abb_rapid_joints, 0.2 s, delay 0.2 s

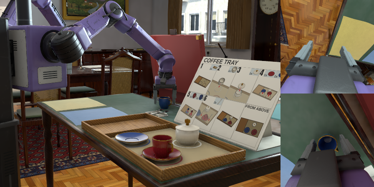R joints 123 -10 -26 84 67 -54 -70, 595 -316 38, 16 13 -98, 65 -76 1, 80. L joints 158 -10 -11 113 34 -56 -20, 461 280 154, 0 0 -100, -26 -97 0, 94. Torso joints 693. Base. Camera -695 -1225 342, 76 63 -17, 64 -77 0
T_ROB_R: MoveAbsJ [122.9,-9.7,-26.3,83.9,67.0,-54.2,-70.0], vmax, fine, tool0;
T_ROB_R: g_MoveTo 80.2;
T_ROB_L: MoveAbsJ [158.3,-10.4,-11.3,113.2,33.7,-56.3,-19.5], vmax, fine, tool0;
T_ROB_L: g_MoveTo 94.0;
Set_torso [693.3];
Set_base [0.0,0.0,0.0];

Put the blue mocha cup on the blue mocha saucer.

T_ROB_R: MoveAbsJ [122.7,-9.6,-26.3,83.8,67.0,-54.2,-70.0], vmax, fine, tool0;
T_ROB_R: g_MoveTo 45.9;
